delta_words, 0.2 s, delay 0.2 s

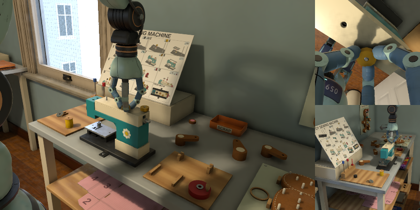R -80 272 671, 0 100 0, 88 0 -47, 18, tips 0 -19 146, 15 7 145, -14 9 145. Base. Camera 435, 2 37 93, 100 -5 0

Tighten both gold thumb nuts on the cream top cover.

R left 3 up 4 away 1 tipaway 0 open 7t500495500i503502500m497502500 B500500500
